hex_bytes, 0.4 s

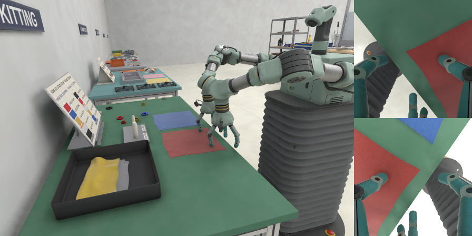R 157 461 1023, 10 100 2, 97 -10 22, 102, tips 0 -60 147, 51 30 147, -51 29 147. L 192 461 862, 9 100 1, -97 10 -23, 103, tips 0 60 147, 51 -29 147, -52 -29 147. Base. Camera 481, -2 37 93, 100 5 0

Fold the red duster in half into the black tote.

80085681080080080047280080080080080080080080080080079A81580080080046A800800800800800800800800800800800800
